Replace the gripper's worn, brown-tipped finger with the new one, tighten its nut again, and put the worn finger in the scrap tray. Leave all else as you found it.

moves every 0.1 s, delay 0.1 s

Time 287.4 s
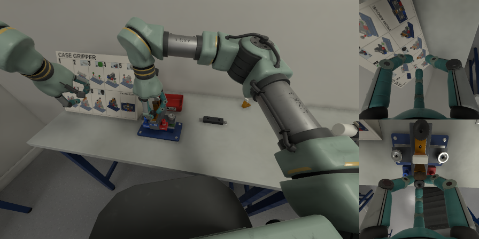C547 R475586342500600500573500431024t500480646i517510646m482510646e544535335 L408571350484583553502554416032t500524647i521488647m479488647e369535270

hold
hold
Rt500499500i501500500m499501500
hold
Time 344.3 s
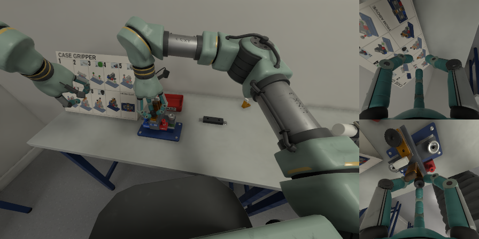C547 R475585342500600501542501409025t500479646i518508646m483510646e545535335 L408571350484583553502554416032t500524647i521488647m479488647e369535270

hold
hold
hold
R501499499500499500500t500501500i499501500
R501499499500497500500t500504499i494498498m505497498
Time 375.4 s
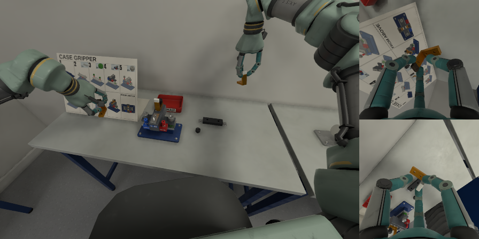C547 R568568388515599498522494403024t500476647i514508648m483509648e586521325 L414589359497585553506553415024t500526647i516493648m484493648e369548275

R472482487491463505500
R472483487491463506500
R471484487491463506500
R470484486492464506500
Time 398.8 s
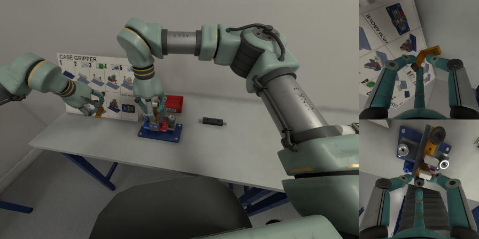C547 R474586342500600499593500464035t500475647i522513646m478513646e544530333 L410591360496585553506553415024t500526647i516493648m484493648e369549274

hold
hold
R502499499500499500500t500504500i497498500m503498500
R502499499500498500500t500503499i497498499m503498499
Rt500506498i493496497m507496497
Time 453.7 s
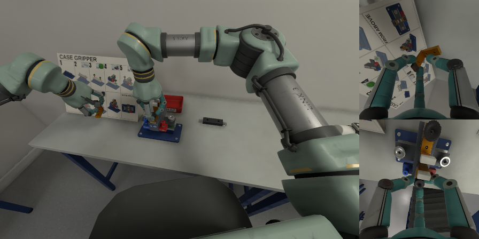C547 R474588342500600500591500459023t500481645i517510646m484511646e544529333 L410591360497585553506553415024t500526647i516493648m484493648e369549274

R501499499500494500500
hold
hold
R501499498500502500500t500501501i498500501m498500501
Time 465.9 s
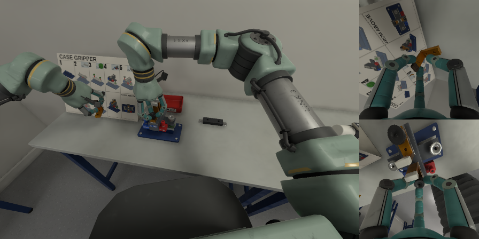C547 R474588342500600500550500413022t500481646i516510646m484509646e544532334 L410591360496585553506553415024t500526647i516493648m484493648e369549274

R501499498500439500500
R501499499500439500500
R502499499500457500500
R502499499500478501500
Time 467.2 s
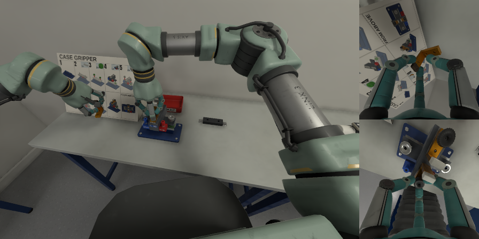C547 R474588342500600500596500472020t500482645i516508646m484509645e544528333 L410591360496585553506553415024t500526647i516493648m484493648e369549274

R501499499500548500500t500505498i491496496e499511503
R501499499500561500500
R501499498500561500500i490496496m508494496
R501499499501543500500
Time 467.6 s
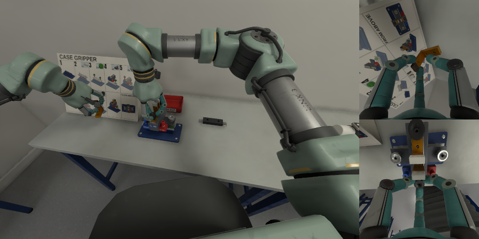C547 R474588342500600500573500431020t500482645i516508646m485510646e544531334 L410591360496585553506553415024t500526647i516493648m484493648e369549274

hold
R501499499500506500500
hold
hold
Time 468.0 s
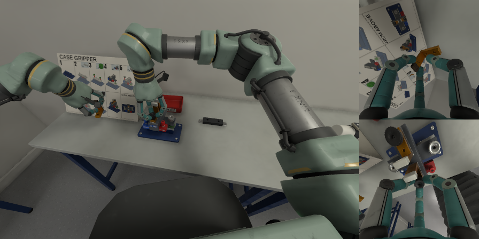C547 R474588342500600500542500409020t500482645i516508646m485510646e544532334 L410591360496585553506553415024t500526647i516493648m484493648e369549274

R501498499500495500500t500504499i492498497m505495497
R501498499500487500500t500501499i497499499m502498499
R501498499500469500500t500499500i501500500m499500500
R501499499500451500500t500499500i501500500m499501500
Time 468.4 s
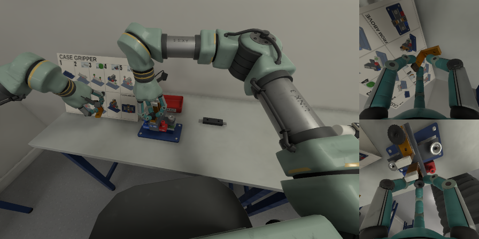C547 R474588342500600500550500413021t500482646i516509646m484509646e544532334 L410591360496585553506553415024t500526647i516493648m484493648e369549274

R501499498500439500500t500499500i501500500
R501499499500439501500
R501498499500457501500
hold
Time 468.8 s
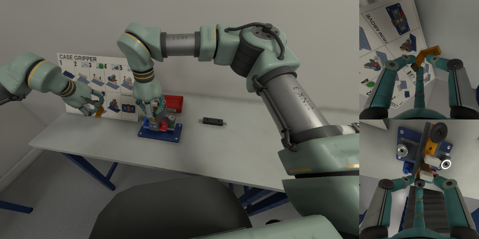C547 R474588342500600500594500467024t500481646i518509646m483510646e544529333 L410591360496585553506553415024t500526647i516493648m484493648e369549274

R502498499501494500500i500499499
hold
hold
R501499499500501500500t500502501i498500501m501499501
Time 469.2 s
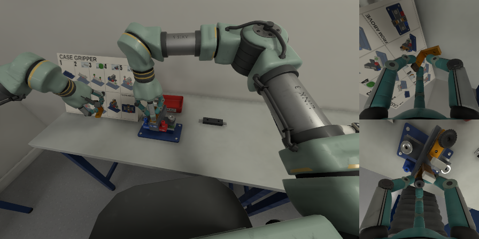C547 R474588342500600500597500477023t500481645i518509646m483510646e544528333 L410591360496585553506553415024t500526647i516493648m484493648e369549274

R501499499500503500500t500500501i498500499m502499499
R501499499500506500500t500504499i493497498m506496498
R501499499500512500500i492496496m507495496
R501499499500529501500t500504498e499509503
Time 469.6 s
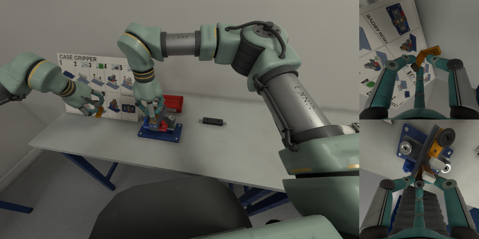C547 R474588342500600500597500474021t500481646i516509646m484510646e544528333 L410591360496585553506553415024t500526647i516493648m484493648e369549274

R501499499500548501500t500505498m507495497
R501499499500561501500i492497497
R501499499500561500500t500505498i491496497m508494497
R501499499500543500500m508494496
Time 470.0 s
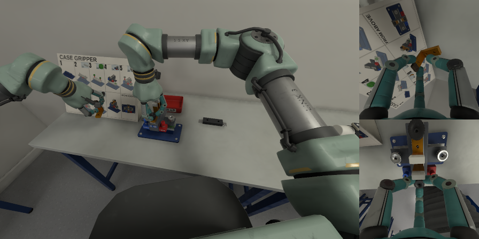C547 R474588342499600500565501424019t500483646i516508646m485509646e544531334 L410591360496585553506553415024t500526647i516493648m484493648e369549274

hold
R501499499500506500500t500504499i492497497m506495497
Rt500505498i491497496m507495496
Rt500503499i494498497m505496498
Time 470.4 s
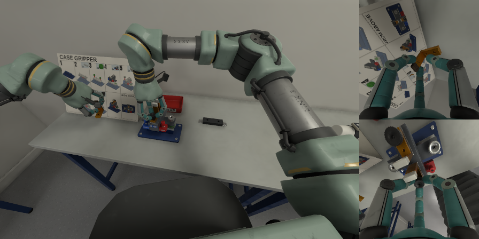C547 R474588342500600500542500409019t500482646i516508646m485509646e544532334 L410591360496585553506553415024t500526647i516493648m484493648e369549274

R501499499500499500500t500502499i495499498m504497498
R501499499500495500500t500501500i498500500m501499500
R501499499500487500500t500499500i501500500m499500500
R501499499500469500500t500498500i502501500m498501500
R501499499500451500500t500498500
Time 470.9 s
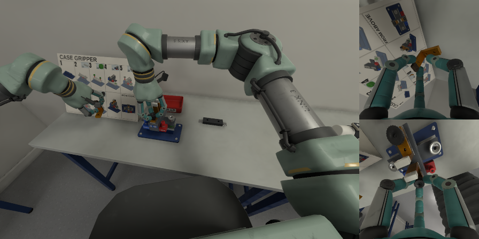C547 R474588342500600500547500412021t500482646i516509646m484509646e544532334 L410591360496585553506553415024t500526647i516493648m484493648e369549274

R501499499500439500500
R502498499500439500500e500495498
R501498499500457501500m499501500
hold
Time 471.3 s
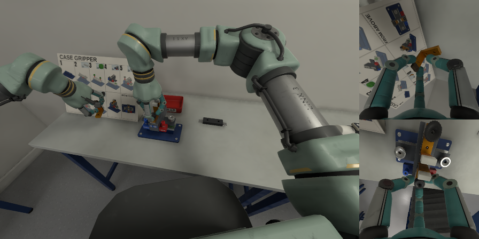C547 R474588342500600500591500459024t500480646i518509646m483510646e544529333 L410591360496585553506553415024t500526647i516493648m484493648e369549274

hold
Ri501501500
R502499499500500500500
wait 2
R501499499500501500500t500503500i497499500m503498500
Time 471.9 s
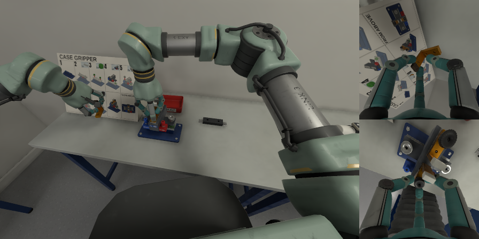C547 R474588342500600500597500477026t500480646i518510646m482511646e544529333 L410591360497585553506553415024t500526647i516493648m484493648e369549274

R501499499500502500500t500502499i497499499m502498499
R501499499500505500500t500505498i493496497m507496497
R501499499501512500500t500501500i499500500m500499500
R501499499501530500500t500503499i497498499m504497498
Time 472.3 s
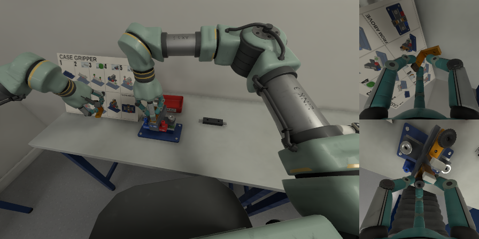C547 R474588342500600500597500474022t500482646i516509646m484510646e544529333 L410591360496585553506553415024t500526647i516493648m484493648e369549274

R501499498500548500500t500504499i495498498m505496498
R501499498500561500500m506495497
R501499499500561500500t500504498i493498497
R501499499500543500500t500505498i492497497m506495497
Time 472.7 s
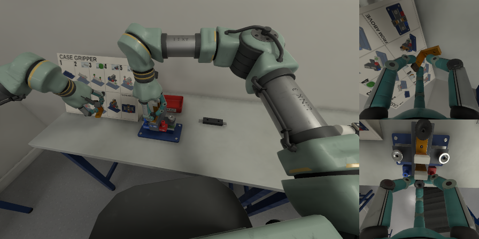C547 R474588342500600500573500431020t500483646i516509646m485510646e544531334 L410591360496585553506553415024t500526647i516493648m484493648e369549274

R501499499500521500500t500506498m507495497
Rt500504498i493497497m505495497
Rt500503499i495498498m504496498
hold
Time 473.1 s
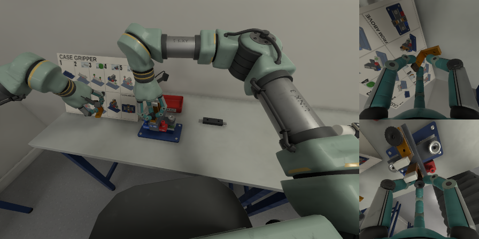C547 R474588342500600500542500409019t500483646i516508646m485509646e544532334 L410591360496585553506553415024t500526647i516493648m484493648e369549274

Rt500502499i496499499m503497499
R502498499500495500500t500501500i498500500m501499500
R502498499500487500500t500499500i501500500m499500500
R502498499500469500500t500498500i501501500m498501500
R501499499500452501500
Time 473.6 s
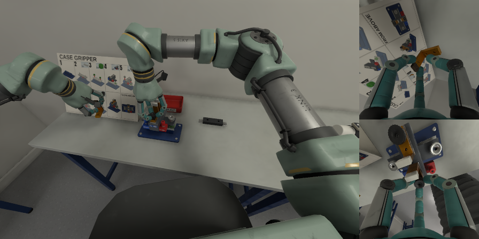C547 R474588342500600500551500414022t500481646i517509646m484510646e544531334 L410591360496585553506553415024t500526647i516493648m484493648e369549274

R501499499500439501500e500496499
R502499498500439500500
R502498499500457500500t500499500
R501498499500479500500
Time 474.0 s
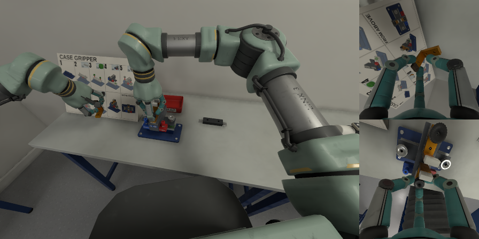C547 R474588342500600500594500467024t500480646i517510646m483510646e544529333 L410591360496585553506553415024t500526647i516493648m484493648e369549274

R501499499
Ri501501500m499500500
hold
Rt500503501i498499501m502498501
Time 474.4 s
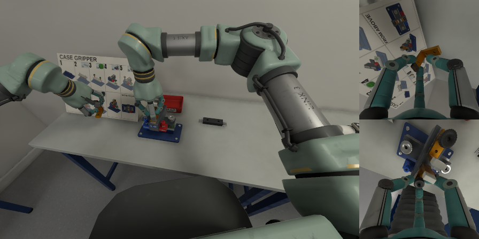C547 R474588342500600500597500477025t500480646i518510646m482510646e544529333 L410591360496585553506553415024t500526647i516493648m484493648e369549274

Rt500501500i497499499m502498499
R501499499500502500500t500505498i493496497m507496497
R501499499500506500500t500501499i499499499m502499499
R501499499500512500500t500504499i495497498m505497498
R501498499501530500500t500506498i493496497m508495497
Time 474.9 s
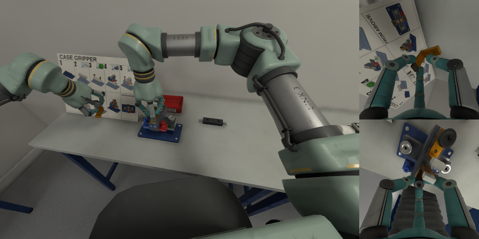C547 R474589342500600500597500474021t500482646i516509646m484509646e544529333 L410591360496585553506553415024t500526647i516493648m484493648e369549274

R501498499501548500500i492496497
R501499499500561500500
R501499499500561501500t500506498i491496496m508494496
R501499499500543500500e499510502
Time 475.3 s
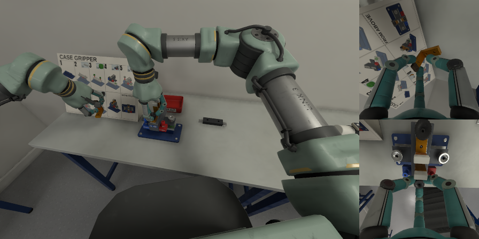C547 R474588342500600500573500431020t500482646i516508646m485509646e544530333 L410591360496585553506553415024t500526647i516493648m484493648e369549274

R502499499500521500500
R501499499500506500500t500506497
hold
hold
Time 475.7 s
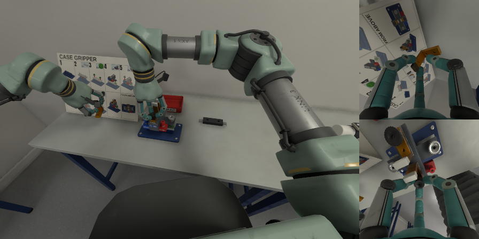C547 R474588342500600500542500409019t500483646i515509646m485509646e544532334 L410591360497585553506553415024t500526647i516493648m484493648e369549274

R501498499500495500500t500504498i493497497m506496497
R502498499500487500500t500502499i498499499m502498499
R501498499500468500500t500499500i501500500m499500500
R501498499500451500500t500498500i502501500m498502500
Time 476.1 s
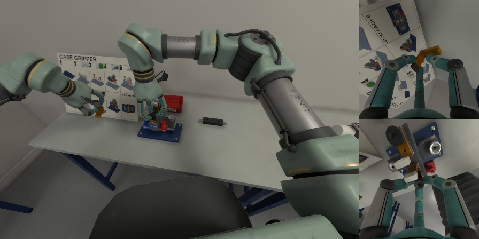C547 R474588342500600500547500412020t500482646i515509646m484509646e544532334 L410591360496585553506553415024t500526647i516493648m484493648e369549274

R501498498500439500500t500498500i503500500
R502498499500439500500
R502499499500457501500t500499500i501500500
R502499499500479500500t500499500m499500500
